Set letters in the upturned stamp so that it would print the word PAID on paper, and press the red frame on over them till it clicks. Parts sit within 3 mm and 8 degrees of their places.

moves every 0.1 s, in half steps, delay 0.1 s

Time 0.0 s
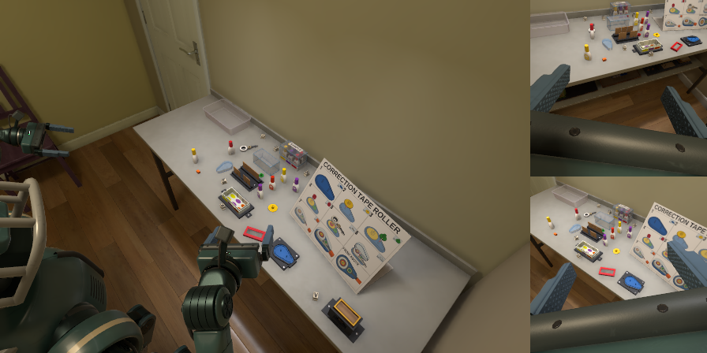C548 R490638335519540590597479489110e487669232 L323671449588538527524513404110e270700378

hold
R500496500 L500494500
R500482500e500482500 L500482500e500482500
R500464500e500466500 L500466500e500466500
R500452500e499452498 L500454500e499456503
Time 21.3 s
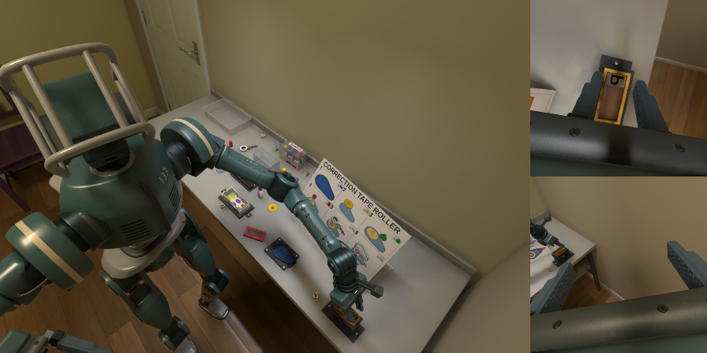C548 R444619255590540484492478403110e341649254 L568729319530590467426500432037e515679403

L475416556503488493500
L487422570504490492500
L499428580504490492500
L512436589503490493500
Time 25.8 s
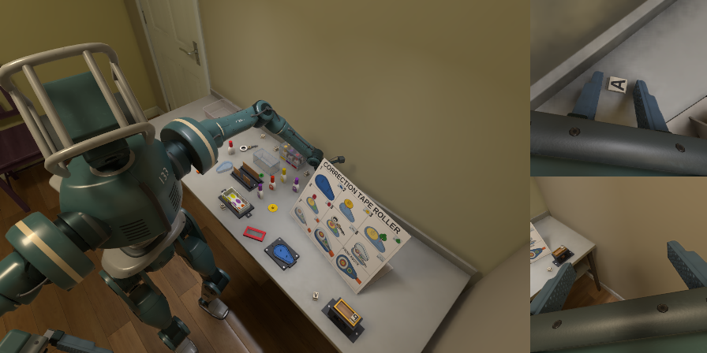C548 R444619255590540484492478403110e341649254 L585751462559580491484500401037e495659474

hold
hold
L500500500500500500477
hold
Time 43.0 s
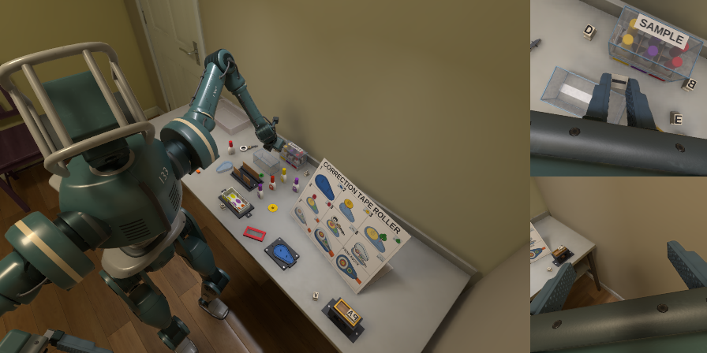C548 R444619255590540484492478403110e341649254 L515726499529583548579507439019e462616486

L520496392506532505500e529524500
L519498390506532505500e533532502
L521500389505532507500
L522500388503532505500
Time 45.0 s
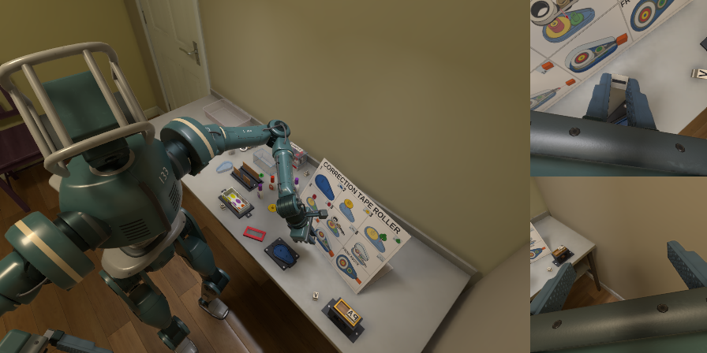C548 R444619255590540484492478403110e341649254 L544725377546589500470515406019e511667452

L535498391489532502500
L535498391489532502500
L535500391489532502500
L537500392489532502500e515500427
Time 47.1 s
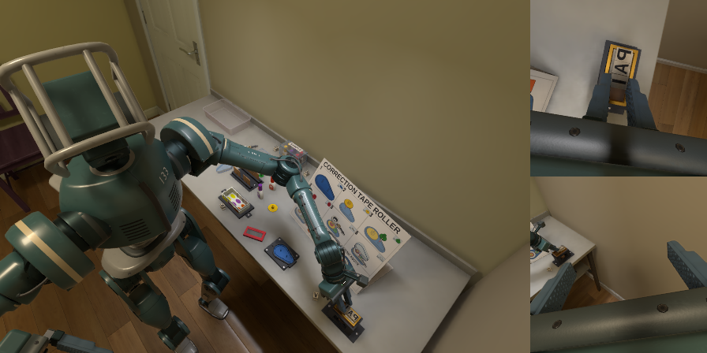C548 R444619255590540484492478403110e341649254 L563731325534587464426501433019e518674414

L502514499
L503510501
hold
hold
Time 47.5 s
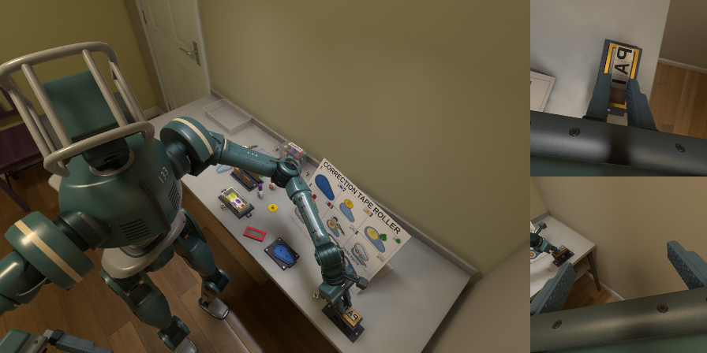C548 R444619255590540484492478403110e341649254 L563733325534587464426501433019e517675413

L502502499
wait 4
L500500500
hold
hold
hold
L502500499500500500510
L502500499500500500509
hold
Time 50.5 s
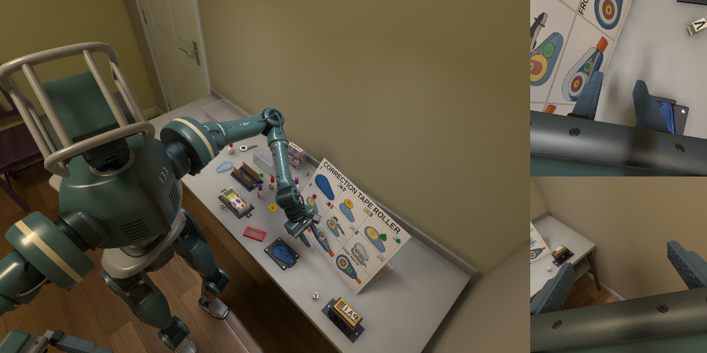C548 R444619255590540484492479403110e341649254 L543730384546586479427524436037e503659466

L471500602507500500500
L471500602507500500500
L471500602508500502500
L474498603507498503500
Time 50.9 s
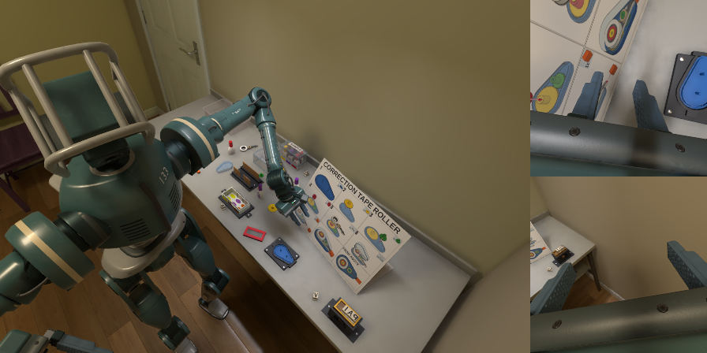C548 R444619255590540484492479403110e341649254 L537730404547586483427528437037e491646479

L474496603505498504500
L472496604506500505500e435434525
L473496606506500505500
L476494603506498505500
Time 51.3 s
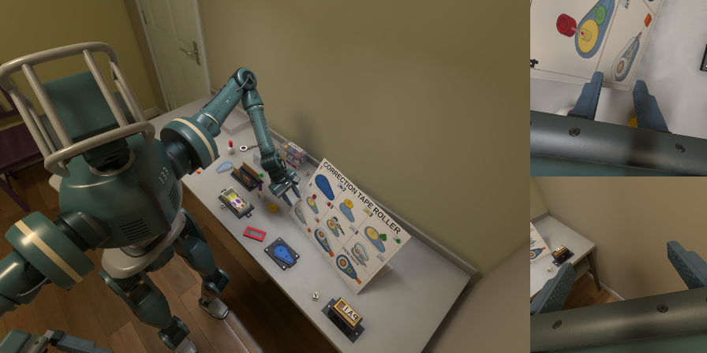C548 R444619255590540484492478403110e341649254 L529730430545589488427529439037e478631485

L476494603506498508500
L476492603506500508500
L479490607506500508500e495430472
L479492604504498509500e517434462
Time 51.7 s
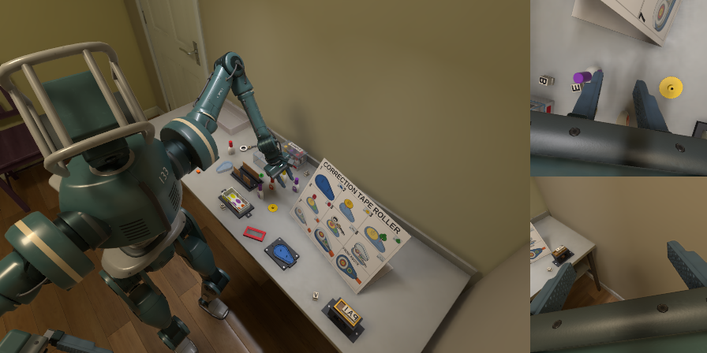C548 R444619255590540484492478403110e341649254 L524728453540591492425528440037e468617484

L480492606505498511500
L481492603503500512500
L482492605503500512500
L482496605503500512500
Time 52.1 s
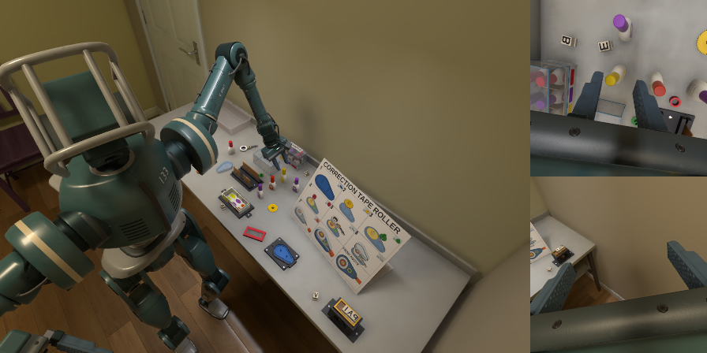C548 R444619255590540484492479403110e341649254 L519726476533594495424524440037e474605475

L482498605505500514500
L484500603504500517500
L485504605502500518500
L487512606502500518500
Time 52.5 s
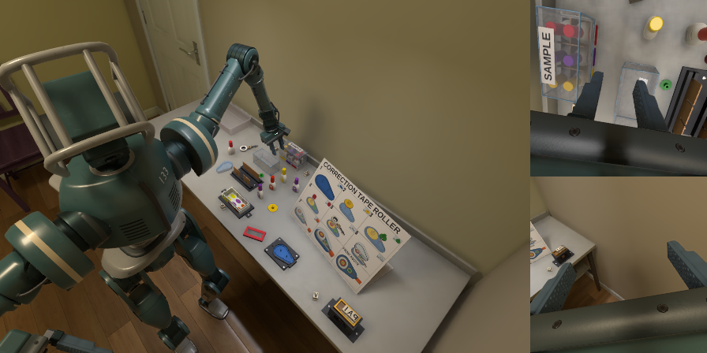C548 R444619255590540484492478403110e341649254 L516726496524597498422518441037e484606471

L492522602502500518500
L497536599504502519500
L503550590504502519500
L507558568503500515500
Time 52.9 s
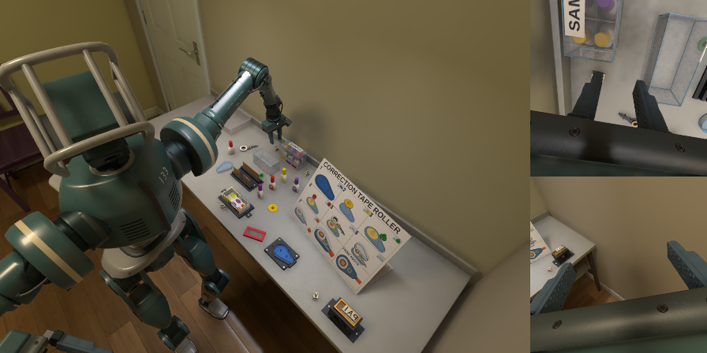C548 R444619255590540484492479403110e341649254 L513731521508600499419506441037e491621474

L510560546501500509500
L507548524
L505534511
L505516504
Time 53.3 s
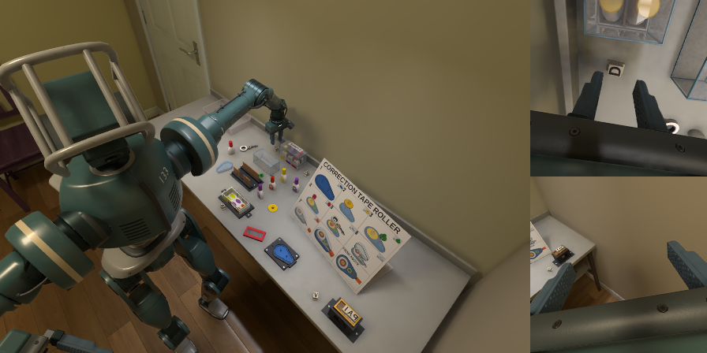C548 R444619255590540484492478403110e341649254 L514743532500600499419499441037e491641479

hold
hold
hold
L500500500501500502500
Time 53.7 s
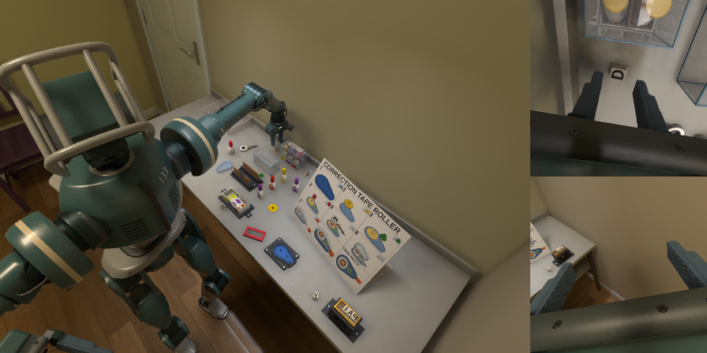C548 R444619255590540484492478403110e341649254 L515745533500600500419500441037e490644479

L502502499
L503514498
L503528498
L502534499
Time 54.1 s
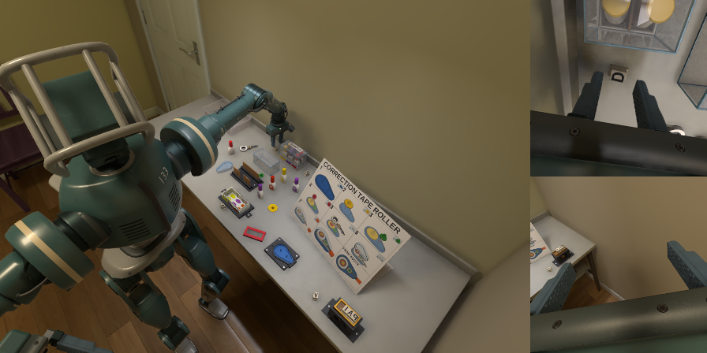C548 R444619255590540484492479403110e341649254 L515747533499600500419500441037e490645479

L502532499
L502524499
L502516499
L500508500
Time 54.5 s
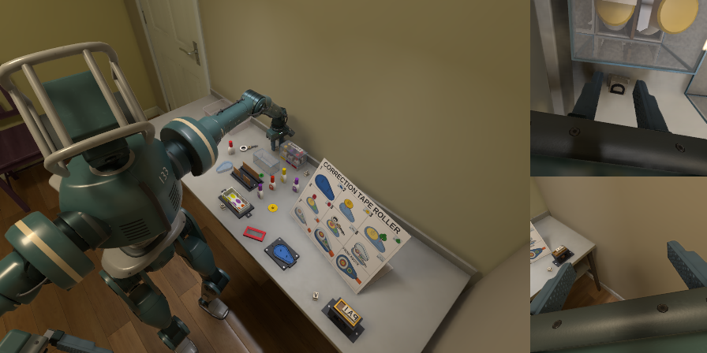C548 R444619255590540484492478403110e341649254 L515753532499600500419500441037e488651480

hold
hold
L500500500500502500477
hold
hold
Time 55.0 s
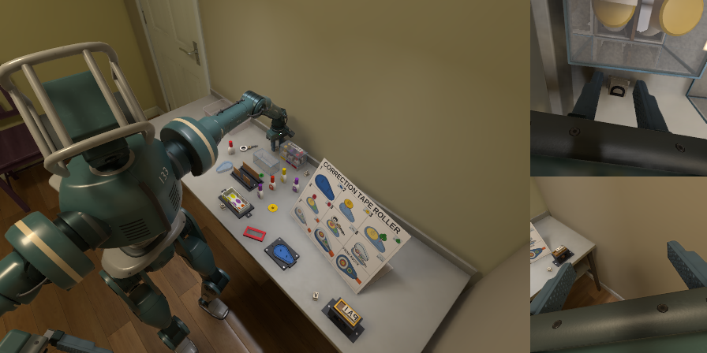C548 R444619255590540484492478403110e341649254 L515754532500600500419500441037e488652480

hold
hold
hold
L500500500500500500493
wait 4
L498482497502498499500
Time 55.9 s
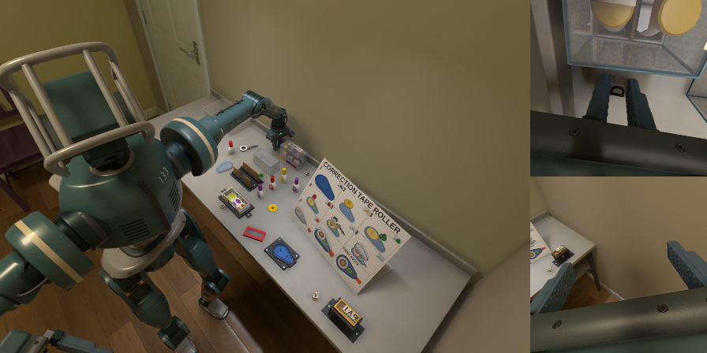C548 R444619255590540484492478403110e341649254 L515754532500600500419500442019e488652480

L495464493503494498500
L493450486504486495500
L489446476505478489500
L485440467507472488500
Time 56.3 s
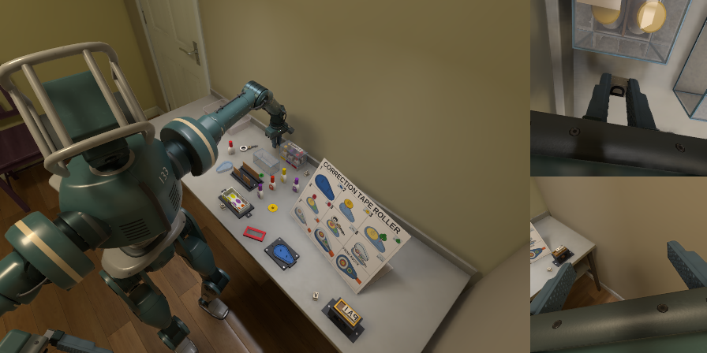C548 R444619255590540484492478403110e341649254 L515747531502600502422503438019e491642479

L483438458505468487500
L484442448505466487500
L485448440505466487500e491414470
L490458432503466486500e485424471
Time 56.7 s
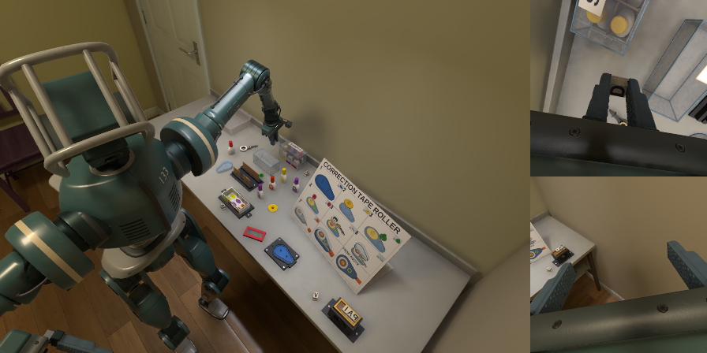C548 R444619255590540484492478403110e341649254 L511733520512599510442515420019e491620473

L497468425500466486500
L502480421500466486500
L505488419500466486500
L508494417498468487500
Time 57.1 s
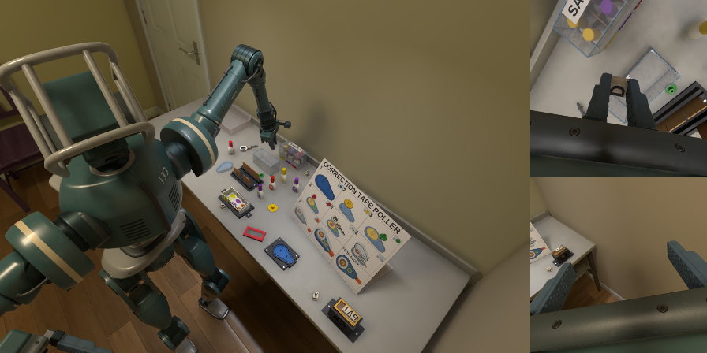C548 R444619255590540484492478403110e341649254 L511726504520597516467522408019e486605469

L514500415498466487500
L517504415497466485500
L520506419495468486500
L520508419495468486500
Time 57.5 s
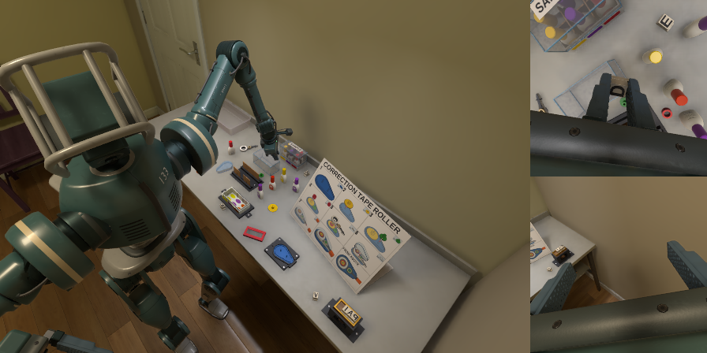C548 R444619255590540484492478403110e341649254 L514726485526595520494522403019e474603474

L523510417495466486500e483550538
L524510418494466487500e499556530
L524510418494466487500
L526510417493466486500
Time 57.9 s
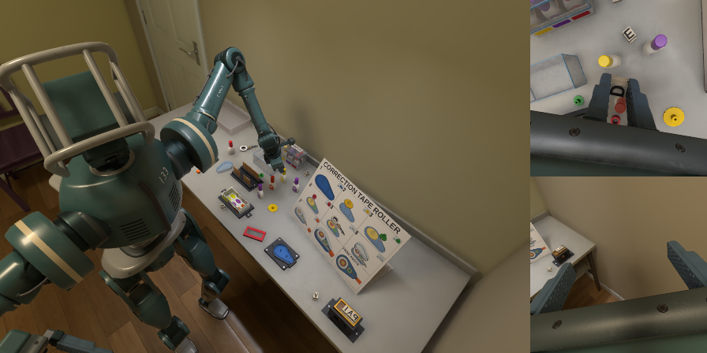C548 R444619255590540484492478403110e341649254 L519728467529593523521517404019e470613482

L526508417491466487500
L526506417490468490500
L528506418490468490500
L528506418489466488500
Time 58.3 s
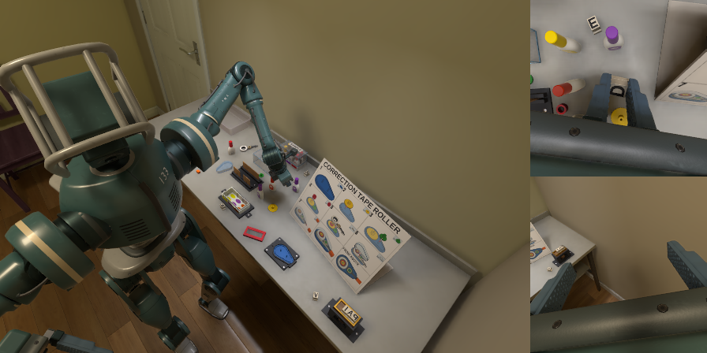C548 R444619255590540484492478403110e341649254 L525729449532592524546508411019e478626484

L528504418488466489500
L528502418489466491500
L527502416489466491500
L526502417487468492500
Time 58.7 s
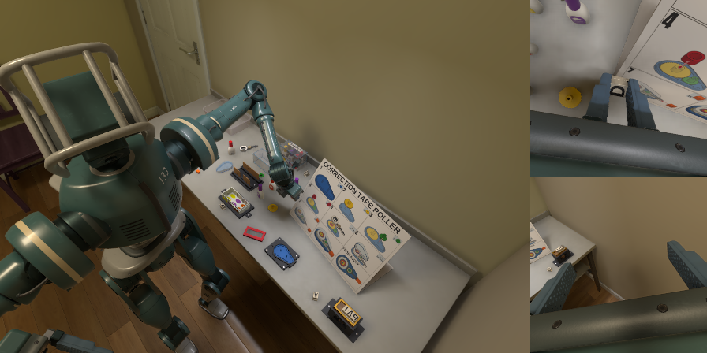C548 R444619255590540484492478403110e341649254 L531730431532591525568496427019e489642480

L528500418487468492500
L528500418487466492500
L527500416485466493500e544554443
L527500416485468496500e541544440
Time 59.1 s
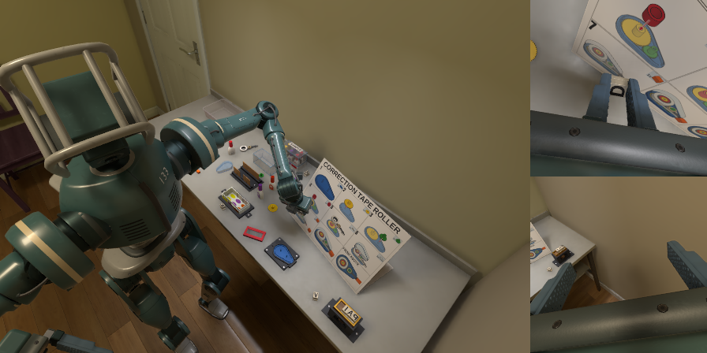C548 R444619255590540484492478403110e341649254 L537730412531592524584485447019e500657470

L528498418485468496500
L527498419486468497500
L526496417486466497500
L526496417486466497500
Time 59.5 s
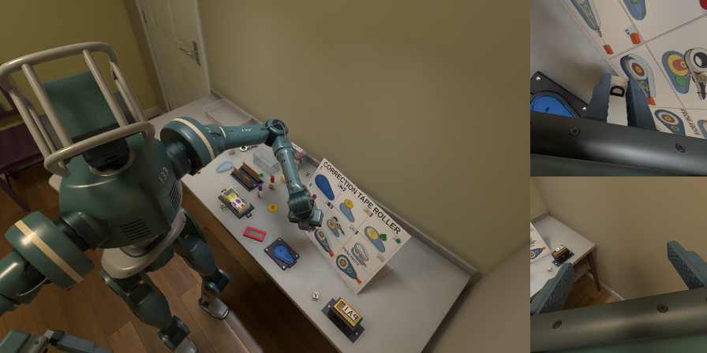C548 R444619255590540484492478403110e341649254 L544729394528594521594479472019e508667456

L524496418484468499500
L522496419486466500500
L522496419486466500500
L521496418486468500500
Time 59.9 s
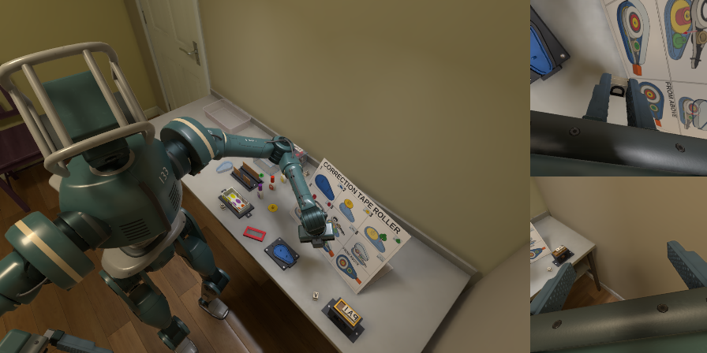C548 R444619255590540484492478403110e341649254 L549728376523596518597477500019e513674440

L520496419485468503500
L518496420486466505500
L518494420486466505500
L518494420486466505500
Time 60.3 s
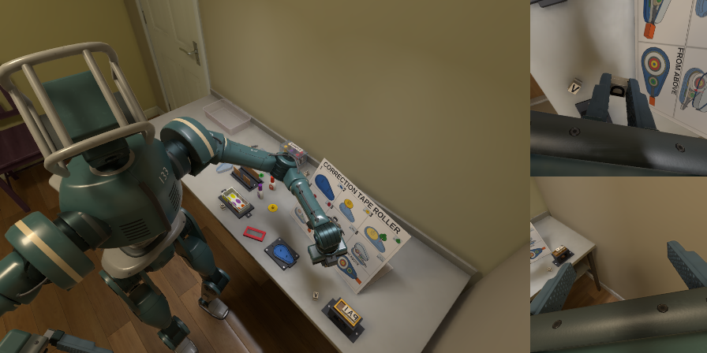C548 R444619255590540484492478403110e341649254 L553728358516598512594481527019e516677423

L518496420487466506500
L515498419487468509500
L515496422487468509500
L511498432488470508500
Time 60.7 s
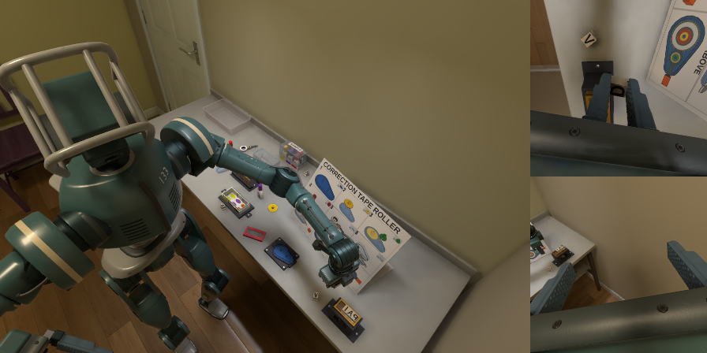C548 R444619255590540484492478403110e341649254 L557727341507600505585491552019e516677405

L508502444492476506500
L506506459493482505500
L506506477495488503500
L502506489
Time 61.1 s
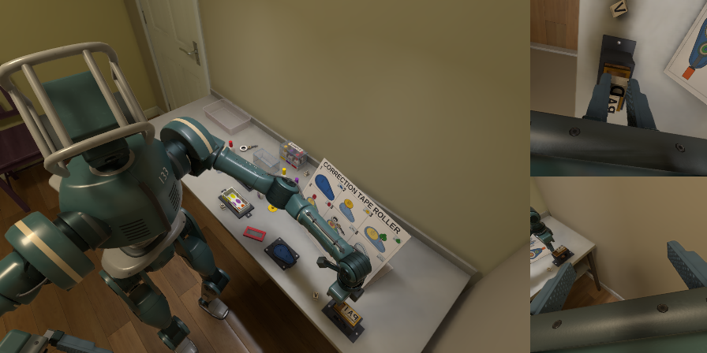C548 R444619255590540484492478403110e341649254 L559727330501600500575499566019e513674391

L501502497
hold
hold
L503512501501500502500
L504522499
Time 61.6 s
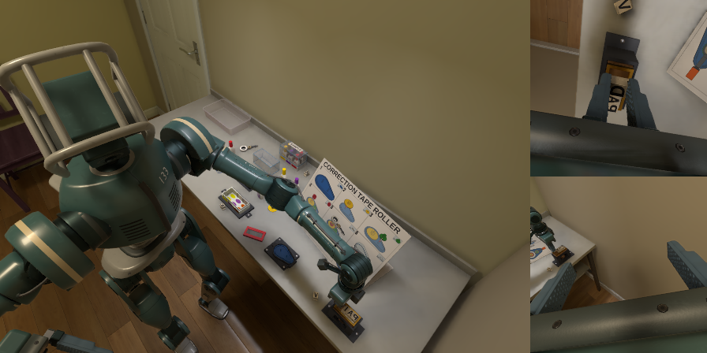C548 R444619255590540484492478403110e341649254 L559728329501600500575499566019e513673389

L503522498
L504520499
L504518499500498500500
L503516498
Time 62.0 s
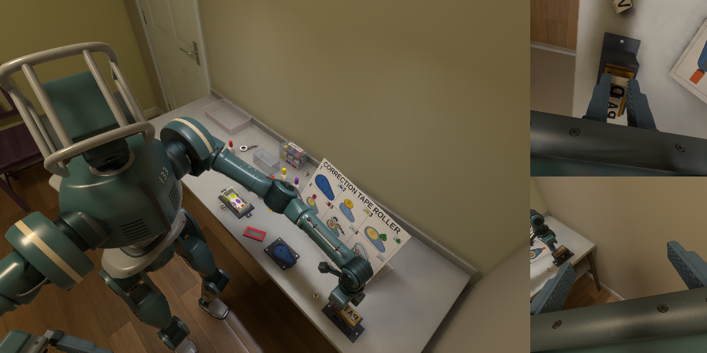C548 R444619255590540484492479403110e341649254 L560732329500600500575500567019e512673386

L502514496500500500500
L503512501
hold
hold
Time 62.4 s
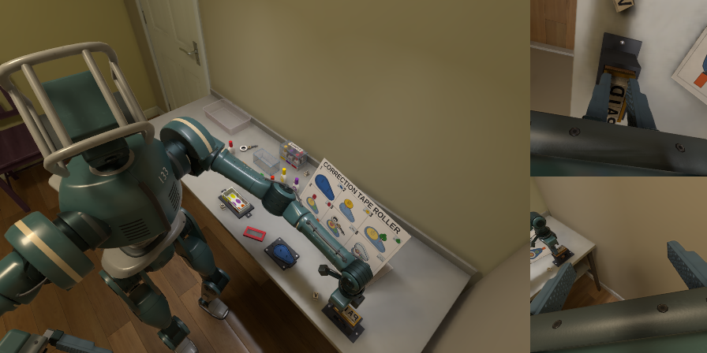C548 R444619255590540484492478403110e341649254 L560735328500600500574500567019e511673384

L500500500
hold
hold
hold
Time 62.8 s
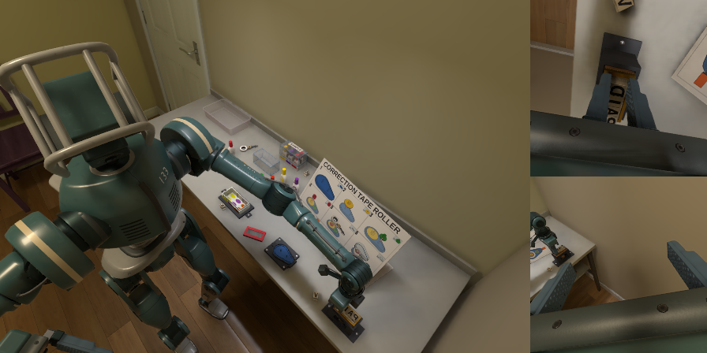C548 R444619255590540484492478403110e341649254 L560735328500600500574500567019e511674385

L502500499500500500510
L502500499500500500509
hold
hold
hold
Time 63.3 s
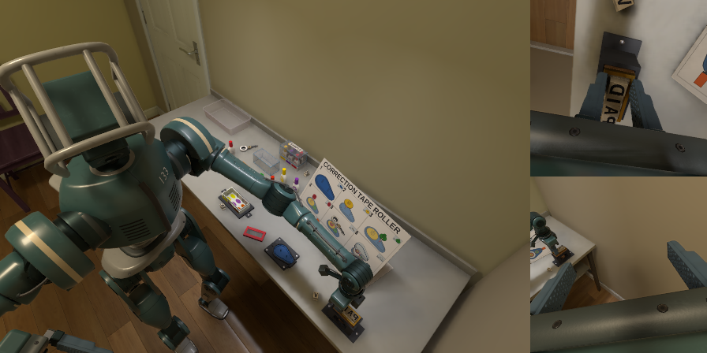C548 R444619255590540484492478403110e341649254 L560735328500600500574500567028e511673384

hold
L497484502500502500532
L495470506502504499500
L489470512502514496500
L479480519504524492500
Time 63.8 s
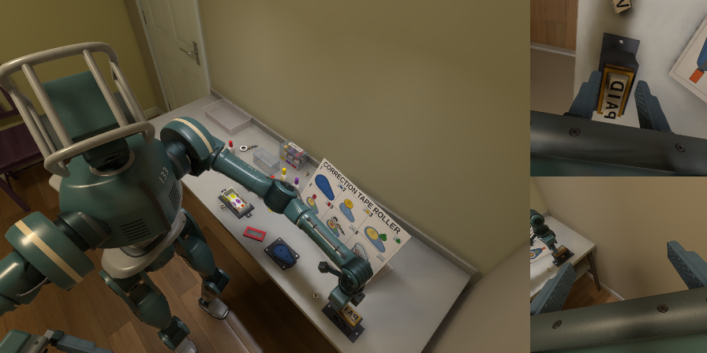C548 R444619255590540484492478403110e341649254 L559731329501600501576499565046e512673387

L472490529506530491500
L468498534507534493500
L469506536507536493500
L467508537509536492500
